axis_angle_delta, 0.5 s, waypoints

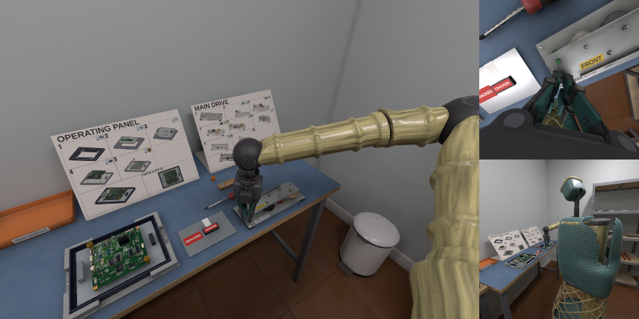R 567 -211 56, 0 0 -100, -50 -87 0, 8. Base. Head -20 35. Camera 133 -30 605, 77 -27 -58, -33 -94 0

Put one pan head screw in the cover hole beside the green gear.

position: 1.3 0.7 -0.1; rotation: 0.00 0.00 -1.00 56.8; gripper: 0.0
base: 0.0 0.0 0.0
